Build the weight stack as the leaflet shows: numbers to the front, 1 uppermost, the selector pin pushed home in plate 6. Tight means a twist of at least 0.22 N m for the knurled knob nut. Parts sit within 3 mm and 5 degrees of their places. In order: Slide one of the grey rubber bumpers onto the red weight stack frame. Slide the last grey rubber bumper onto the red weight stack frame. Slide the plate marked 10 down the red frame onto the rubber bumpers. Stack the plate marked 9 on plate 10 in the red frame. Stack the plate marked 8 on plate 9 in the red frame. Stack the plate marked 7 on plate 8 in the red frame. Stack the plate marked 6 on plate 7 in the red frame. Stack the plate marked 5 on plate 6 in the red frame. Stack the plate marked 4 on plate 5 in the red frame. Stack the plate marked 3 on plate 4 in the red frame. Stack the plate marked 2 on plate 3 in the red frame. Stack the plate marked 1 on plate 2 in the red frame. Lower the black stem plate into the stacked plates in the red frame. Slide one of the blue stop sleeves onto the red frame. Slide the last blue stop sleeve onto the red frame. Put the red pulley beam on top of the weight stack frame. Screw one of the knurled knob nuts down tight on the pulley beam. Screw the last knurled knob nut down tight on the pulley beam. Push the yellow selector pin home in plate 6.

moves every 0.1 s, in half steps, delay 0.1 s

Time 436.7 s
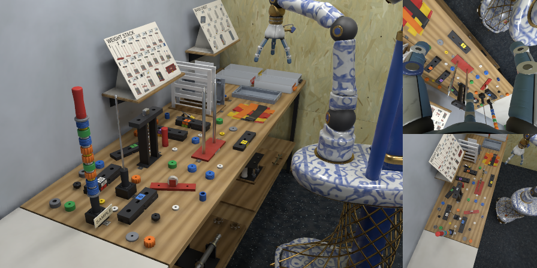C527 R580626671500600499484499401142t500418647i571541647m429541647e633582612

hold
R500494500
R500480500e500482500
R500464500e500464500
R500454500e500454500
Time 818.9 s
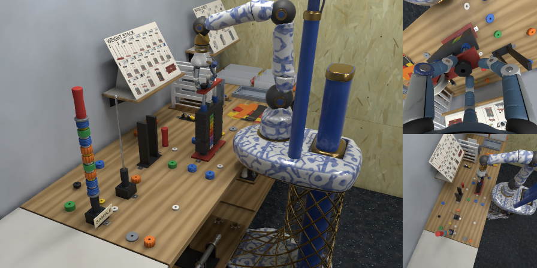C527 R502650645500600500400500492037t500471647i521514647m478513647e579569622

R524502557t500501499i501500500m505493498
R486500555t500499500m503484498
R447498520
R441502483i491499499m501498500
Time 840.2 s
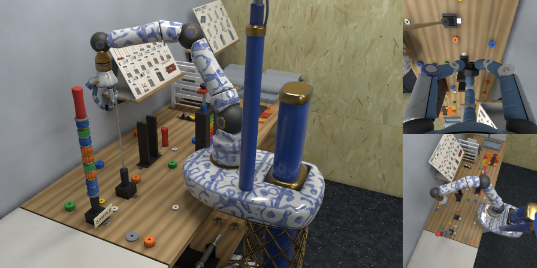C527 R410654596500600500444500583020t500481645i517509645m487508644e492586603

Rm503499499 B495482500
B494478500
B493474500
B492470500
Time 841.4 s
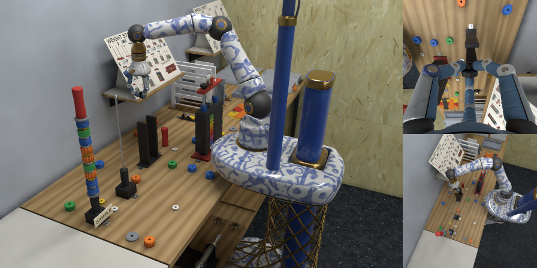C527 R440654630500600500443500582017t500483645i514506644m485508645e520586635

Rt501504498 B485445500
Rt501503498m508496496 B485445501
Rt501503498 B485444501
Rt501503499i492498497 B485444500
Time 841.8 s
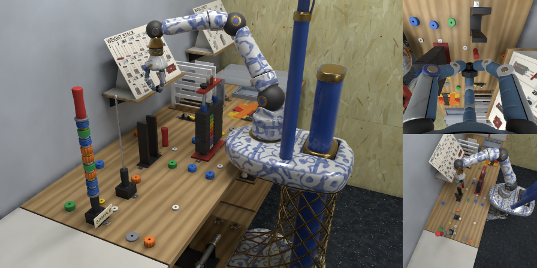C527 R456654648500600500443500582017t500483644i514507644m485508645e535586654

Rt501503499i492499497 B485444500
Rt501503499 B486445500
B486446500
B486447500
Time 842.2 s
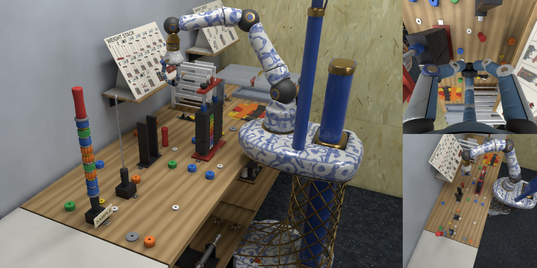C527 R472654667500600500443500582017t500483645i514507644m485508645e551586672

Rm509497496 B486449501
B487451501
Ri492500497 B488454500
B489457500
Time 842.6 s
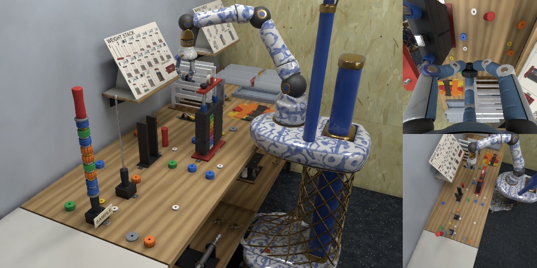C527 R484654682500600500443500582017t500483645i514507644m485508645e566586689

B489460500
B490463500
B491466500
B492470500
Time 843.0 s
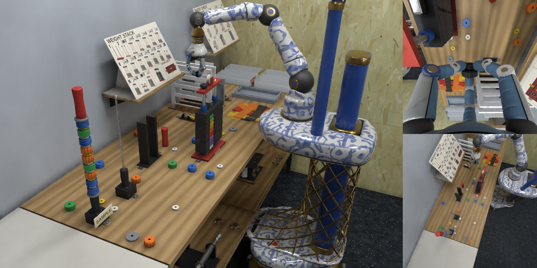C527 R497654697500600500443500582017t500483645i514507644m485508645e577586703

B493474500
B495479500
Rm510496495 B496483500
Ri492500497 B497488500
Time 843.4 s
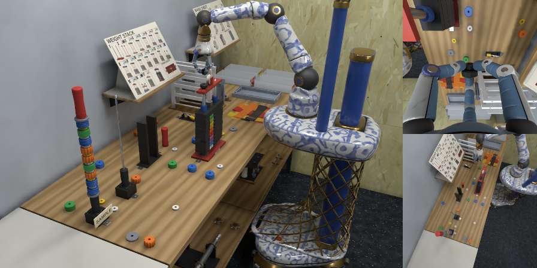C527 R504654705500600500443500582017t500483645i514507644m485508645e585586712

B498493500
hold
R498500498
hold
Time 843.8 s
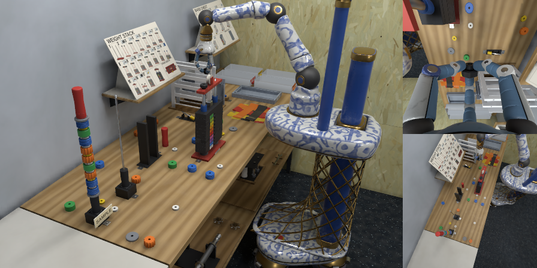C527 R506654707500600500443500582017t500483645i514508644m485508645e587586715

hold
Ri492501497
hold
hold
R510488487
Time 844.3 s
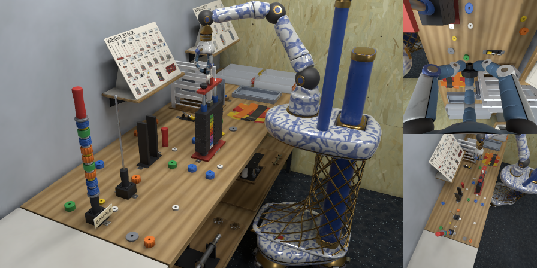C527 R506654707500600500443500582017t500483645i513508644m485508645e587586715

R519474472m511496495
R532458451
R540450434t500502499
R543456418
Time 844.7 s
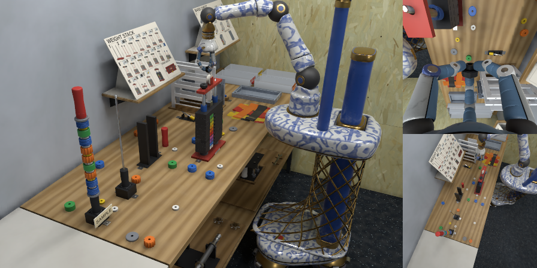C527 R509649701500600500443500582017t500483645i513508644m485508645e591582711

R542468412t500503499i490499496m513495494
R531488421t500505498i489499495m514495492e519484470
R521506438t500506497i487498494m516494491
R510516465
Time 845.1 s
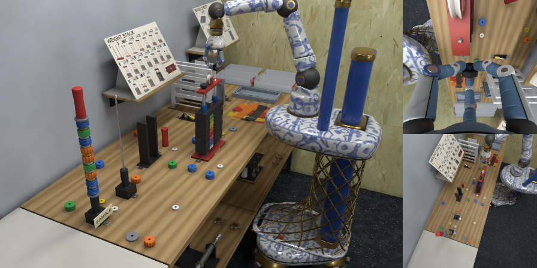C527 R517642684500600500443499582017t500484644i513508644m485508645e597576702

R504516482t500501500i492500497m511496495
hold
hold
hold
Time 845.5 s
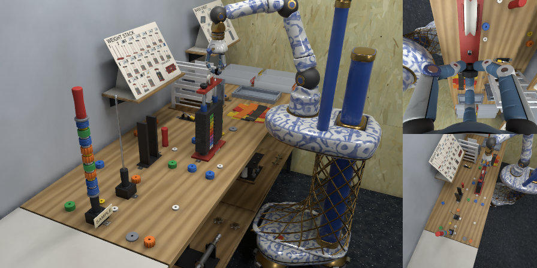C527 R519645679500600500443500582017t500484645i513508644m485509645e597576701

R513502491504496500500
R529504479510490501500
R548506463518482500500
R564512451524476501500i491501496
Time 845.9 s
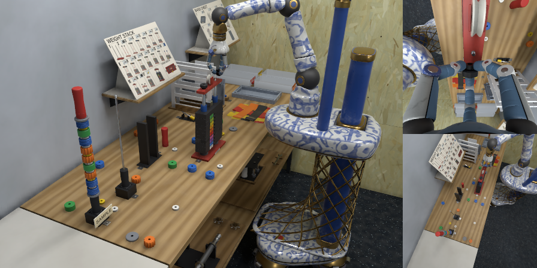C527 R521645677499600503441497580017t500483645i513508644m485509645e600574698

R567530443530470501500m512495494
R565548439534464504500t500503499i490500496m513495493
R551570439536462506500t500504498i488499495m515494492e505496470
R536588446537460508500t500505497i487498494m516493491e455510503
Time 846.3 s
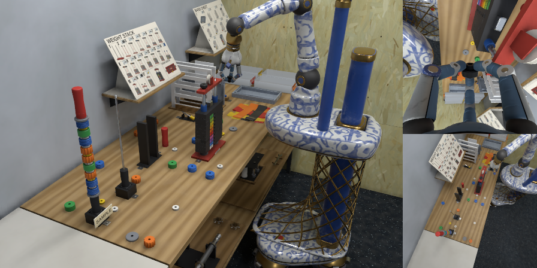C527 R533650668496598521427483567017t500483645i513508644m485508645e610570684

R517606452539460510500e400526511
R507616453539460512500e366546489
R504624448541460511500t500504498
R504626450543462509500
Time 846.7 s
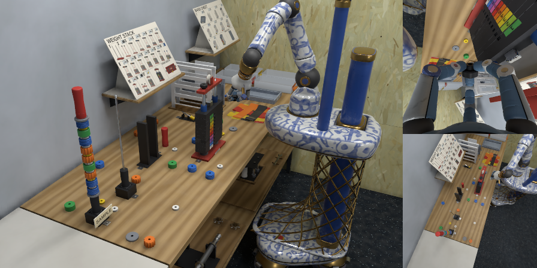C527 R540673656478585547413461531016t500484644i513508644m485508645e591575684

R503626452545466507500
R503624454546468505500e392630369
R502618460542474503500t500504499e421634376
R503610470536480502500e450628392
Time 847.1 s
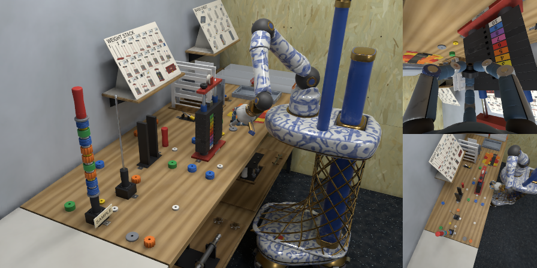C527 R540699647460565564412453493016t500484644i513508644m485508645e564598662

R502596480526486501500e471610416
R499586488516492500500i487499494e480592441
R498574496508496499500m517493491
R500566500
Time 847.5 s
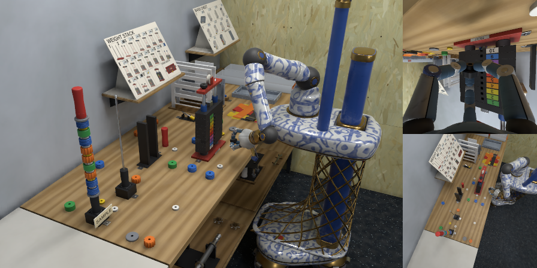C527 R540720642452550572414456473016t500484645i513508644m485508645e556622643

R500556500m516494491
R500546500
R500534500
R500524502t500499500i492501497m512496494
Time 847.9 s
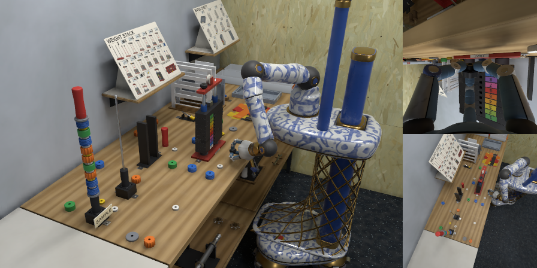C527 R540731642452550572414457472016t500484645i513508644m485508645e554632638

R500514502
R500508500m513495493
Rt500504498i494496497m508496496
hold
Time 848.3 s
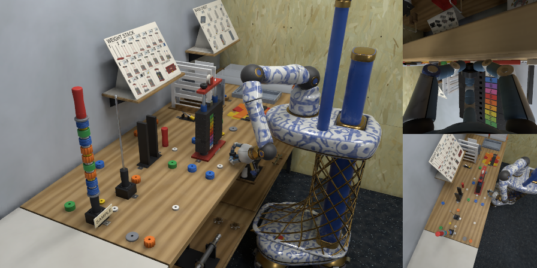C527 R540736642452550572414457472017t500483645i513508644m485508645e554635637

hold
R500500500t500502499i497499498m504498498
R500502500t500499500i500501500m501500500
Ri501501500m499500500
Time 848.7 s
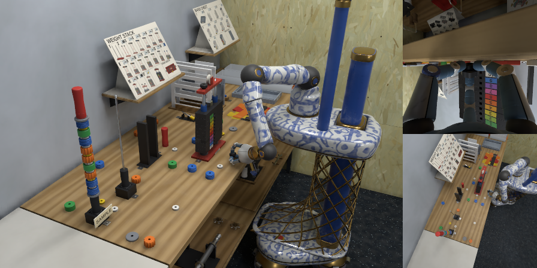C527 R540736642452550572414457472017t500483644i514507644m485508645e554635637

R500500500t500498500i502501500m499501500
R500498500t500497500i503501500m499501499
R500496500t500497500i504502500m498502499
R500494500t500489502i511506502m492506501
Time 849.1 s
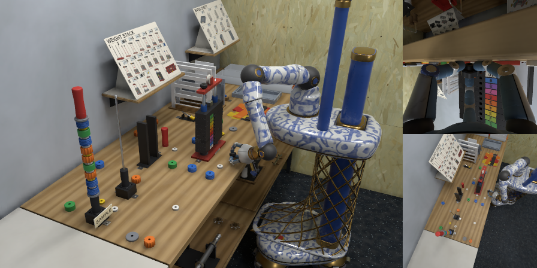C527 R540736642452550572414457472021t500481644i515508644m483509645e554635637

R500492500t500487501i515509502m489507501
Rt500489501i511507502m491506501
R500496502t500491501m494503501
Rt500492502i504502501
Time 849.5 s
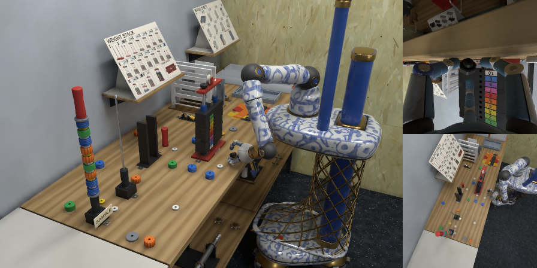C527 R540735642452550572414457472045t500470645i527516646m473515646e554634637

Rt500493502
R500500500i501500500
Rt500493501i501500500
Rt500493501
R502494500
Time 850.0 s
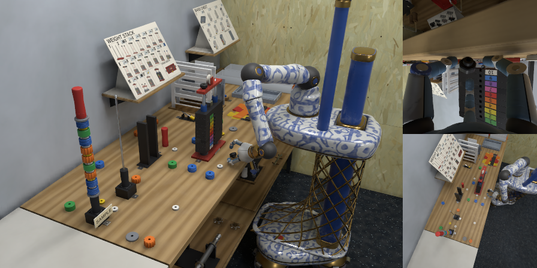C527 R540734642452550572414457472052t500467646i530517646m471517646e554634637

R502486502t500494502e497490510
R500476504494500497500
R497472506487502494500t500503500
R497470506475502487500t500505499
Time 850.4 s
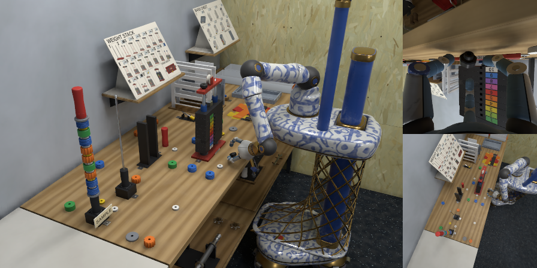C527 R540731642452553570414457473056t500461648i530517646m471517646e554631640

R495472509466502480500
R492478515455504473500
R492486519447506466500e494428646
R492490521442506463500i499500500e502442663
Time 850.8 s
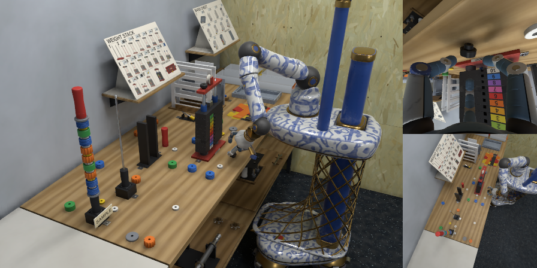C527 R540727643464577553407466487053t500465647i530517646m471517646e552616656

R489492523442506463500e512456664
R490492521445506466500e519476651
R492494517453506471500e520498631
R493494511464504478500
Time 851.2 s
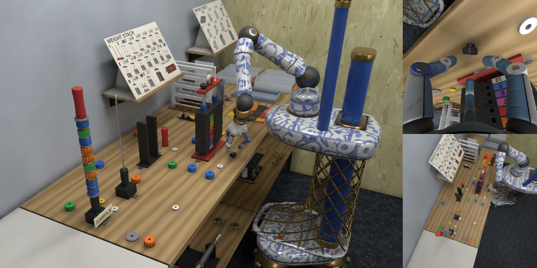C527 R539725646488598519401488500052t500465647i529517646m471517646e555607689

R495496508476504483500
R498500504487502490500
hold
hold
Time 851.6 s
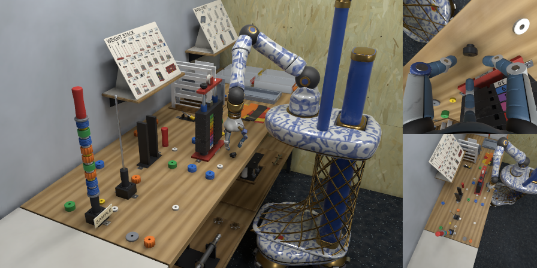C527 R538725647498600503400498504052t500465647i529517646m471517646e557609704

hold
hold
R500506500500502500500
R500516500
R500524498500504500500
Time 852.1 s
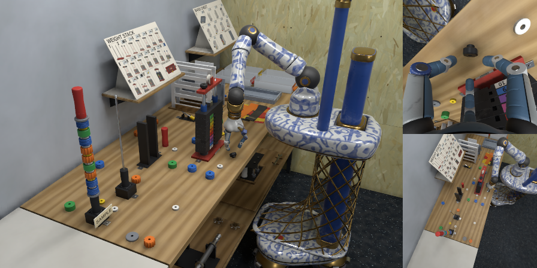C527 R538726647498600503400498504052t500465647i529517646m471517646e557609704

R500530498
R500532500500502500500
R500530500500502500500
R500524500
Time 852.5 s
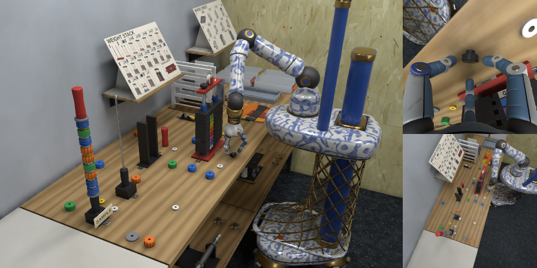C527 R538732647499600504400498506052t500465647i529517646m471517646e554613702

R500516500
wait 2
R500500500
hold
Rt500503500i498499500m502499500
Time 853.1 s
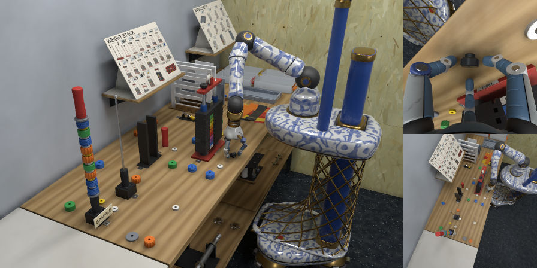C527 R538735647498600504400498507052t500465647i529517646m471517646e552615701

Rt500509500i493496500m507496500
Rt500512500i490494500m510494500
Rt500512500i490494500m510494500
Rt500502499i498499499m502499499
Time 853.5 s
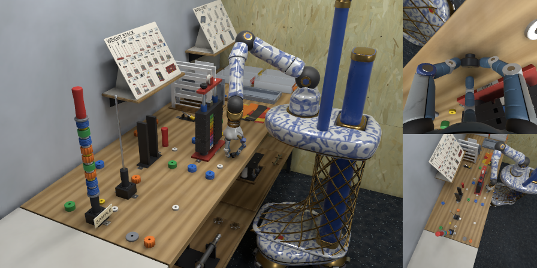C527 R538735647498600504400498507035t500475647i523514647m478512647e552615701

Rt500504497i494495496m504498497
Rt500508496i489492494m508496495
Rt500510496i488491494m510494495
Rt500511496i490490495m508496497
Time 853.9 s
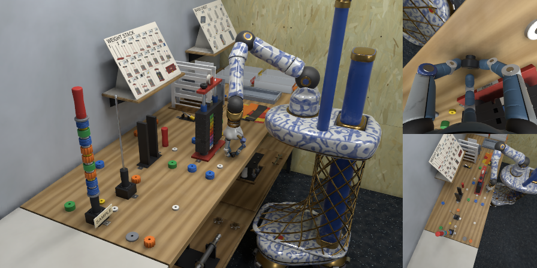C527 R538735647498600504400498507027t500476646i519514645m485508643e552615701

Rt500511496i491488495
hold
Ri492487495
hold
R500498500
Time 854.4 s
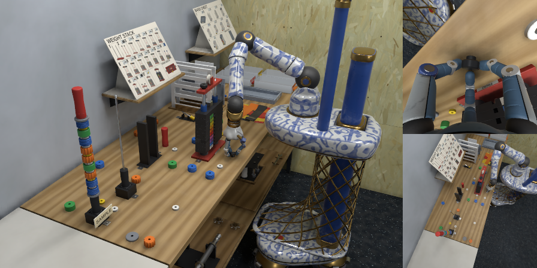C527 R538735647498600504400498507022t500477646i518515645m491505641e552615701

R500494500
R500490500504500502500e500496498
R502486496513500508500i493486495
R503486492525500511500
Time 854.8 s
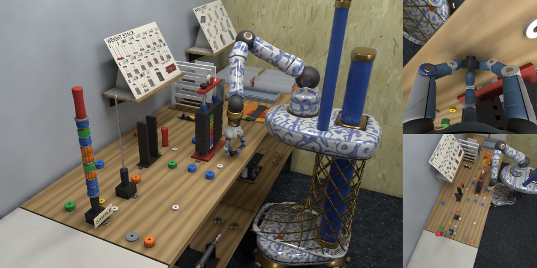C527 R538734647497600506400497507022t500477646i519515645m491505641e553614701

R505486491538500518500
R505488489551500526500
R506492487559502531500
R506496485561502531500
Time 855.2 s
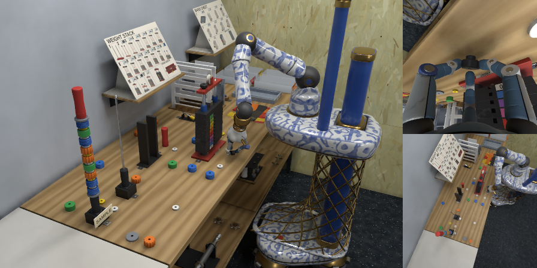C527 R539731646483592535402481503023t500477646i519514646m491505641e551612682

R506502487553500528500e498558371
R507506489544500523500e501560398
R505510494529500513500i492486495e504546430
R502512498517500508500
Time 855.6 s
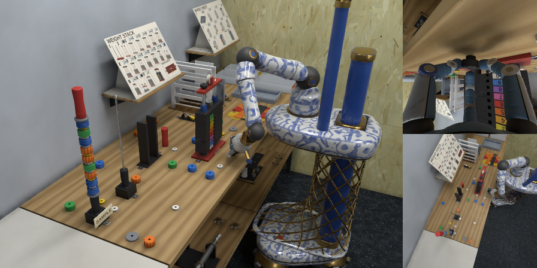C527 R539731645468569565407464493023t500477646i519514646m491505641e550622655

R500512500
R500510500
hold
hold
